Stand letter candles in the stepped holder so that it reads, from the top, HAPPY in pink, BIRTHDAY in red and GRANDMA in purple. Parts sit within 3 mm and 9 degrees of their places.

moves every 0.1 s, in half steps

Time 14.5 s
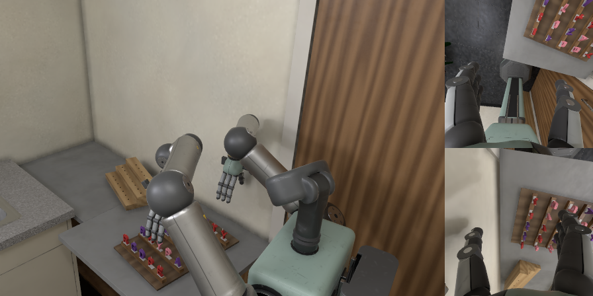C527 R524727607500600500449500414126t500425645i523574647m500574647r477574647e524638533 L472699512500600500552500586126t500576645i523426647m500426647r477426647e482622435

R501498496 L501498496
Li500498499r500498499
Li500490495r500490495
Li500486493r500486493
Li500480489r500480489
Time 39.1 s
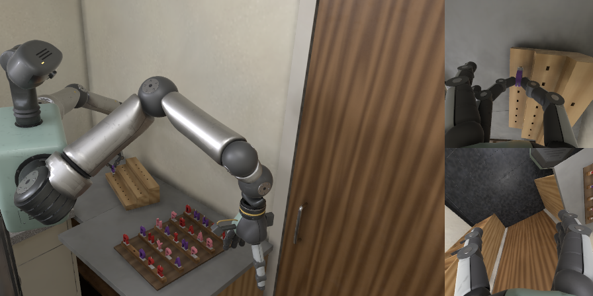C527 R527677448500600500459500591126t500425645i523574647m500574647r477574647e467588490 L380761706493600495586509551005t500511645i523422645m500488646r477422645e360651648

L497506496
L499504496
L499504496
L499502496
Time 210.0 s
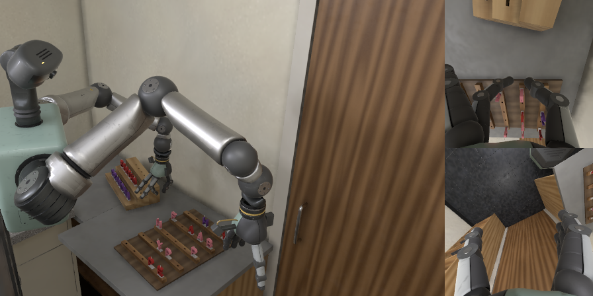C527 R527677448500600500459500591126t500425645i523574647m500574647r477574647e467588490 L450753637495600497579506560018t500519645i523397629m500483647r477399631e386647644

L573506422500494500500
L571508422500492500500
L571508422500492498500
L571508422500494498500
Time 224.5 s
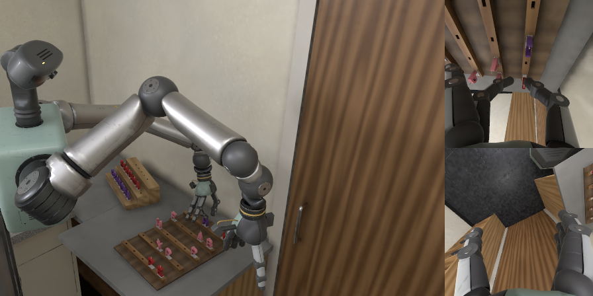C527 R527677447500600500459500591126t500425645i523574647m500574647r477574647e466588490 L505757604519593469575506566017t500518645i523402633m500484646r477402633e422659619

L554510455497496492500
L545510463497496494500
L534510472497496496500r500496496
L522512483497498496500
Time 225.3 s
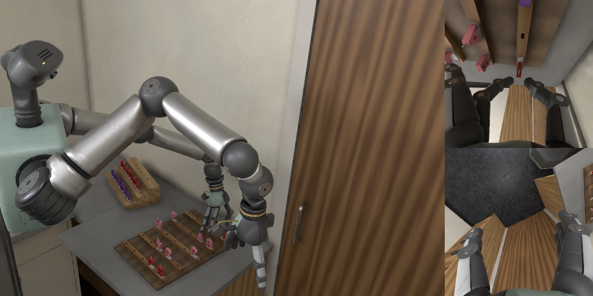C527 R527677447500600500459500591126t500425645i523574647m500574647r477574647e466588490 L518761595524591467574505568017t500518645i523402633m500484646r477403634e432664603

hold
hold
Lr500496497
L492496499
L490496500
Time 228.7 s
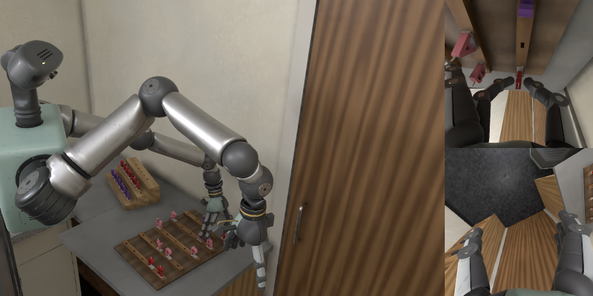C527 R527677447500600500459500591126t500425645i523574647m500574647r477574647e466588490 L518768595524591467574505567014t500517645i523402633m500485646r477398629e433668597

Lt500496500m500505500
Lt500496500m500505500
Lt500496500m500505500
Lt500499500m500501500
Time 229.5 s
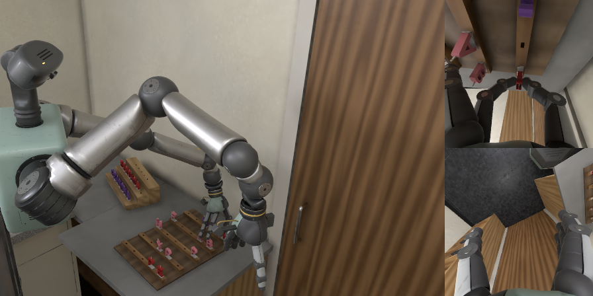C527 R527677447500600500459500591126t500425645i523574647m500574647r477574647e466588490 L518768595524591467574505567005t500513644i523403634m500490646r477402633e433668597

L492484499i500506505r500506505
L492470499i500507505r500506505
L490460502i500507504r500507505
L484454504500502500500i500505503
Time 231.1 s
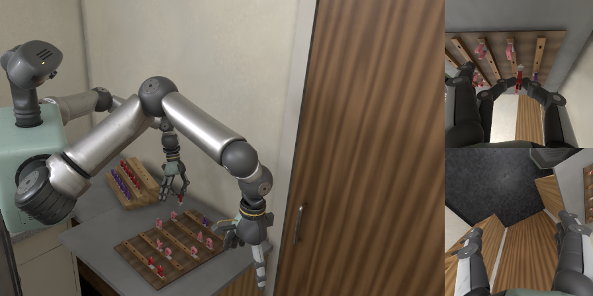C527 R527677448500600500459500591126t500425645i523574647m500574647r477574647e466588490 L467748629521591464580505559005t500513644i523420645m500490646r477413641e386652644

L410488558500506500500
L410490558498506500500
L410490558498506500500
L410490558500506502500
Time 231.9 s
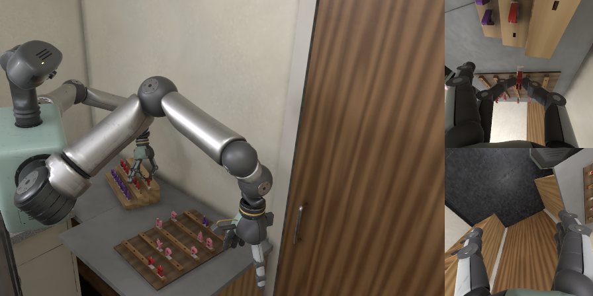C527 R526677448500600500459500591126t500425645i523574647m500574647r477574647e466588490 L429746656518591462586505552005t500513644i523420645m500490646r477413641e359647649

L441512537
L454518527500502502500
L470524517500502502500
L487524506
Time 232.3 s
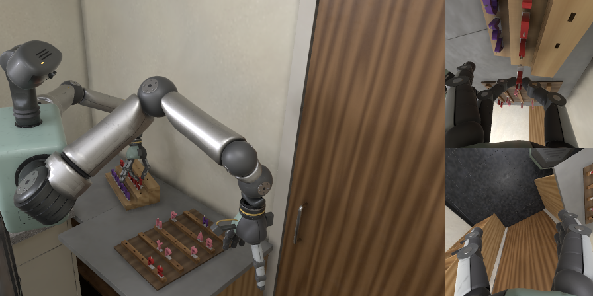C527 R526677448500600500459500591126t500425645i523574647m500574647r477574647e467588490 L421751662517591461586505550005t500513644i523420645m500490646r477413641e356648648

L494514499
L497502496
hold
hold
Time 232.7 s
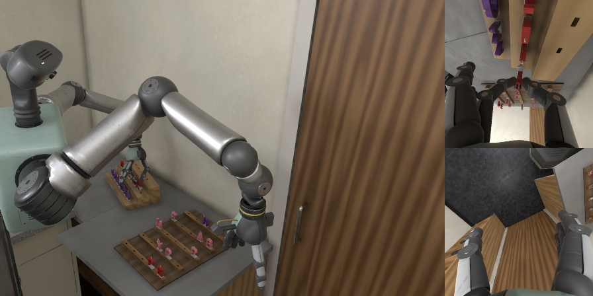C527 R527677448500600500459500591126t500425645i523574647m500574647r477574647e467588490 L420752662517591461586506550005t500513644i523420645m500490646r477413641e357648648

hold
hold
L504498497
L506498497
L503498495
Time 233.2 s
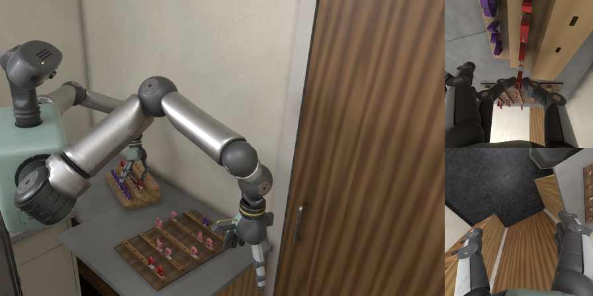C527 R527677448500600500459500591126t500425645i523574647m500574647r477574647e467588490 L421752662517591461586505550005t500513644i523420645m500490646r477413641e357649648

hold
hold
hold
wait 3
L499500496502500500500
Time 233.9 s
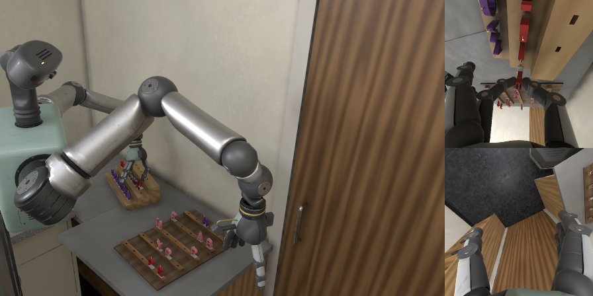C527 R527677448500600500459500591126t500425645i523574647m500574647r477574647e467588490 L421752661517591461586505550005t500513644i523420645m500490646r477413641e357649648

L499502496506502501500
L497504496509502505500
L497506494509502505500
L499508494509502503500
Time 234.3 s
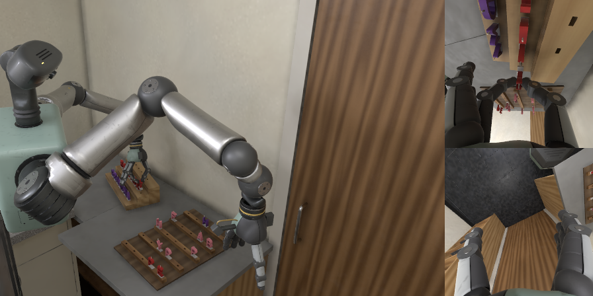C527 R526677448500600500459500591126t500425645i523574647m500574647r477574647e467588490 L421754661514593466587505549005t500513644i523420645m500490646r477413641e357649648

L499508496
L499508496
L497506496
L498504498
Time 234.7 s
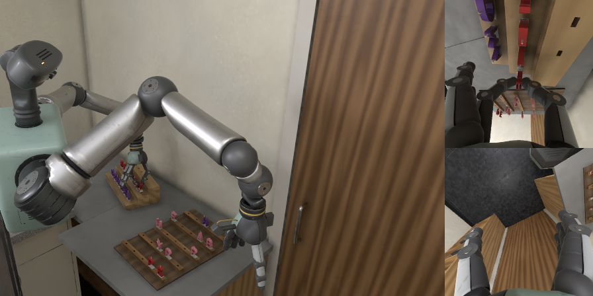C527 R527677448500600500459500591126t500425645i523574647m500574647r477574647e467588490 L421756661514594468587504549005t500513644i523420645m500490646r477413641e357649648

L498502498
L499506496
L499498496
hold
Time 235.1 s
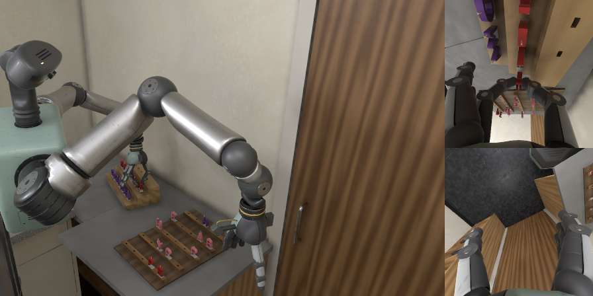C527 R526677447500600500459500591126t500425645i523574647m500574647r477574647e467588490 L421756661514594468587504549005t500513644i523420645m500490646r477413641e358649648

hold
hold
hold
hold
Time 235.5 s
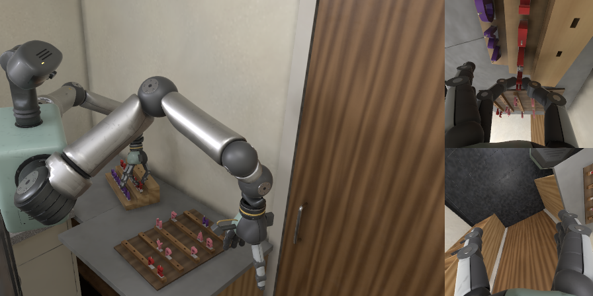C527 R527677448500600500459500591126t500425645i523574647m500574647r477574647e467588490 L421756661514594468587504549005t500513644i523420645m500490646r477413641e357649648

L497492496
L497486496
L500484498
L500486498
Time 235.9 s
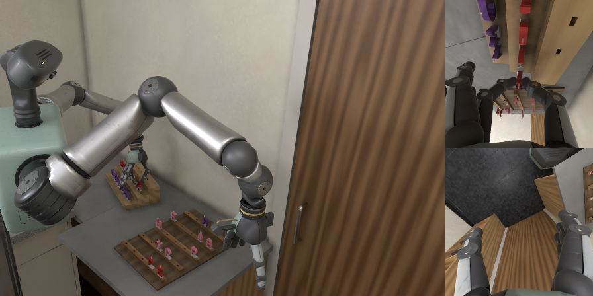C527 R527677448500600500459500591126t500425645i523574647m500574647r477574647e467588490 L421754661514594468587504549005t500513644i523420645m500490646r477413641e357648648

L499490496
L499494496t500491496m500512495
hold
hold
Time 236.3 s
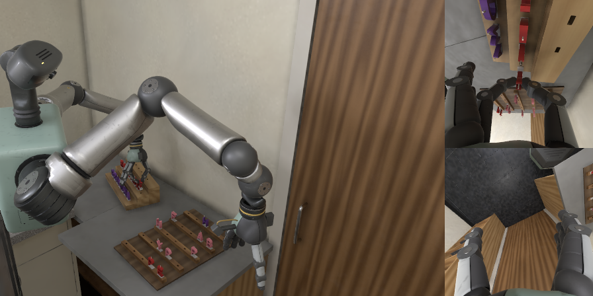C527 R527677448500600500459500591126t500425645i523574647m500574647r477574647e467588490 L421753661514594468587504549005t500512644i523420645m500490646r477413641e356648648

hold
hold
hold
L500500498500500502500
L500504498
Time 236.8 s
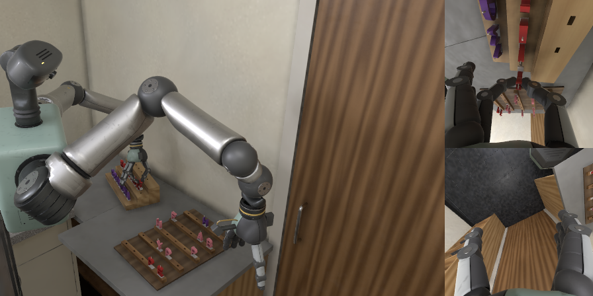C527 R526677448500600500459500591126t500425645i523574647m500574647r477574647e467588490 L421754661513594468587505549005t500512644i523420645m500490646r477413641e357648648

L500508498498502502500
L499510496
L499508496500500502500
L498506498
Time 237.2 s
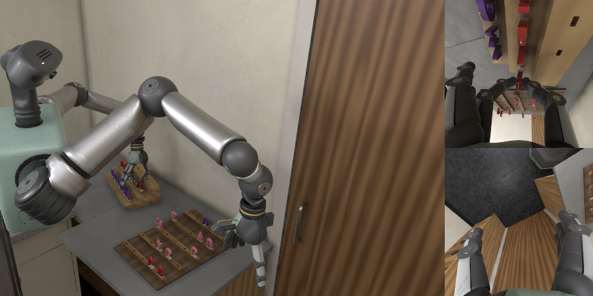C527 R527677448500600500459500591126t500425645i523574647m500574647r477574647e467588490 L422756661511594467587506548005t500512644i523420645m500490646r477413641e359649648

L498504498
L497502496
L500498498
L500498498
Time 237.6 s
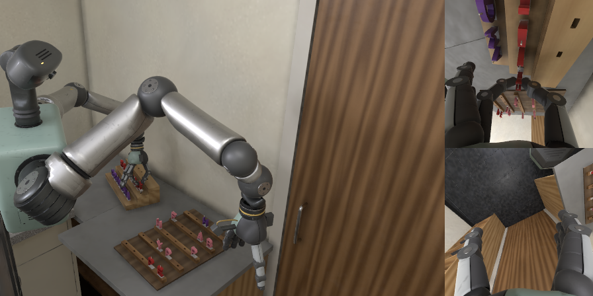C527 R526677448500600500459500591126t500425645i523574647m500574647r477574647e467588490 L421756661511594467587506549005t500512644i523420645m500490646r477413641e360650648

L499498496
hold
L497498496
hold
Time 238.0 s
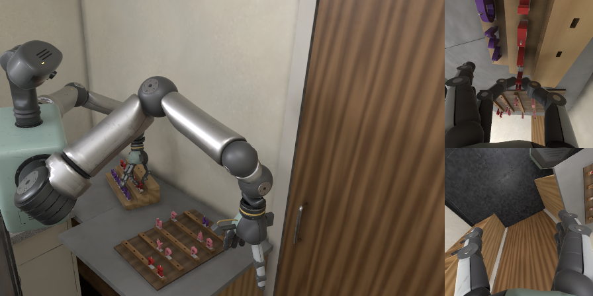C527 R527677448500600500459500591126t500425645i523574647m500574647r477574647e467588490 L421756661511594467587507549005t500512644i523420645m500490646r477413641e360650648

hold
L499494496
L499490496
L500486498
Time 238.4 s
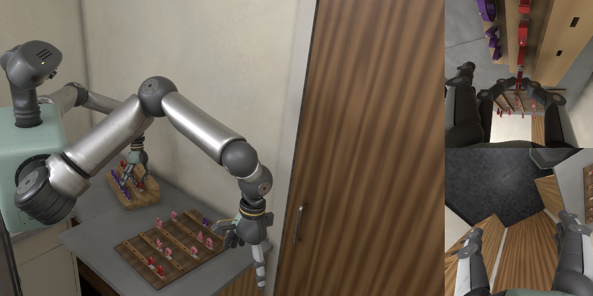C527 R527677448500600500459500591126t500425645i523574647m500574647r477574647e467588490 L421755661511594467587507549005t500512644i523420645m500490646r477413641e359649648

L498484498
L497488496
hold
hold
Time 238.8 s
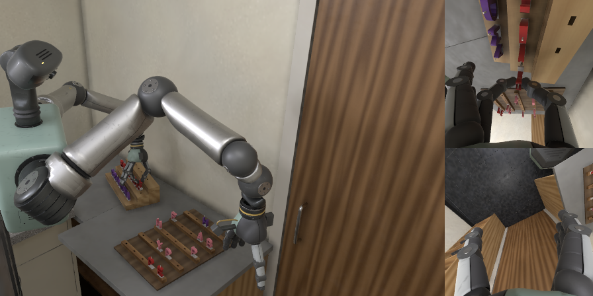C527 R526677448500600500459500591126t500425645i523574647m500574647r477574647e467588490 L421754661511594467587507549005t500512644i523420645m500490646r477413641e358649648

hold
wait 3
L500500498500500502500
L500504498498500502500
L499506496498500502500
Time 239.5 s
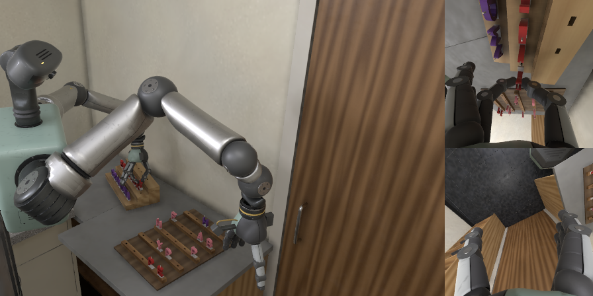C527 R526677448500600500459500591126t500425645i523574647m500574647r477574647e467588490 L421754661510594467587508549005t500512644i523420645m500490646r477413641e360649648

L499508496
L500508498500502502500
L500506498
L499504496500500502500
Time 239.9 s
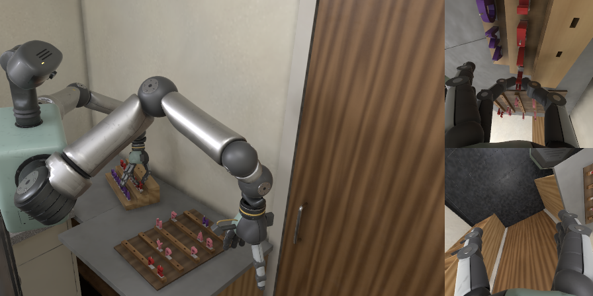C527 R527677448500600500459500591126t500425645i523574647m500574647r477574647e467588490 L422756661509594466587509548005t500512644i523420645m500490646r477413641e362650648

L497504496
L497506496
L499496496t500493498m500513495
hold
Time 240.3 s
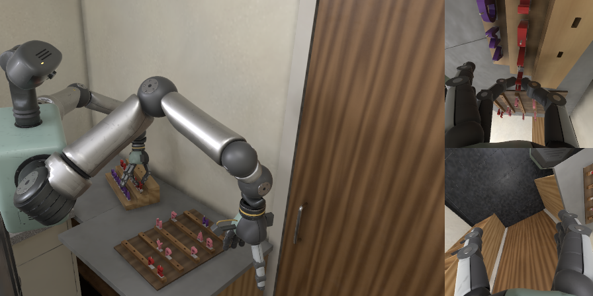C527 R526677447500600500459500591126t500425645i523574647m500574647r477574647e467588490 L422756661508594466587510548005t500512643i523420645m500489646r477413641e363650648

hold
hold
hold
hold
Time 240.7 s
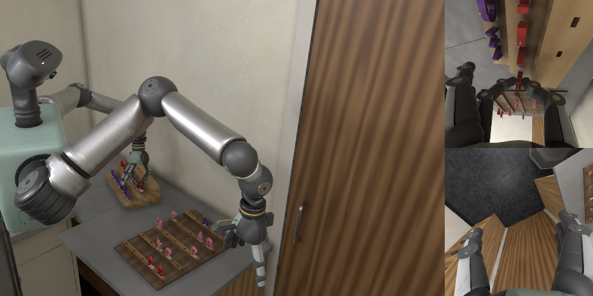C527 R527677448500600500459500591126t500425645i523574647m500574647r477574647e467588490 L422756661508594466587510548005t500512644i523420645m500490646r477413641e362650648

L497488496
L498480498
L500484498
hold
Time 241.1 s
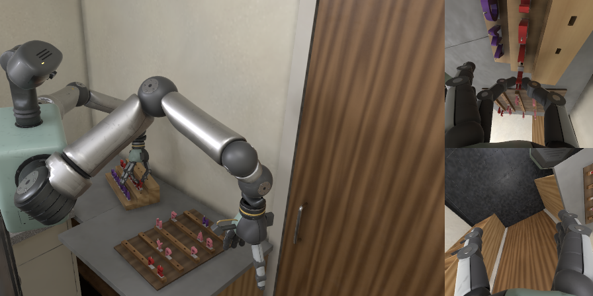C527 R526677448500600500459500591126t500425645i523574647m500574647r477574647e467588490 L422754661508594466587510548005t500512644i523420645m500490646r477413641e361649648

hold
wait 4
L497500496
L497504496500500498500
L497506496
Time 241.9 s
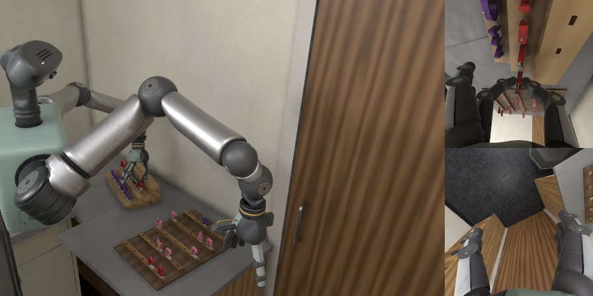C527 R527677448500600500459500591126t500425645i523574647m500574647r477574647e467588490 L422754661509594466587509548005t500512644i523420645m500490646r477413641e361649648

L498506498
L497506496502500500500
L497506496
L497504496
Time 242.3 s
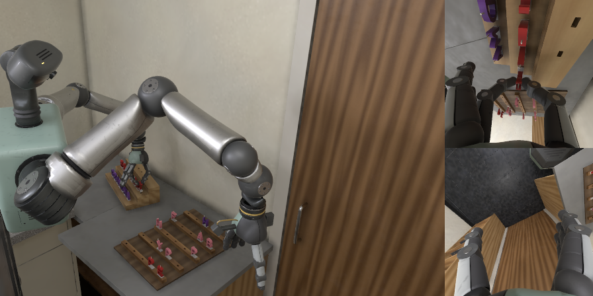C527 R527677448500600500459500591126t500425645i523574647m500574647r477574647e467588490 L421756661509594467587509548005t500512644i523420645m500490646r477413641e361650648

L497504496
L498506498
L500498498
hold
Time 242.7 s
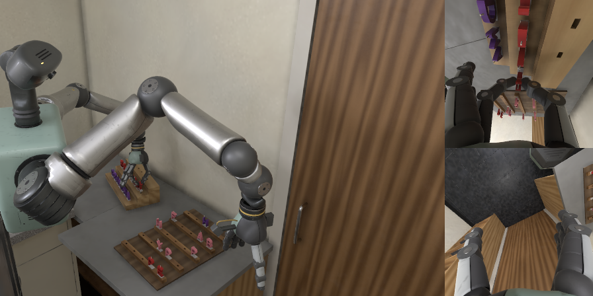C527 R526677447500600500459500591126t500425645i523574647m500574647r477574647e467588490 L421756661509594467587509548005t500512644i523420645m500490646r477413641e361650648

hold
hold
L497498496
hold
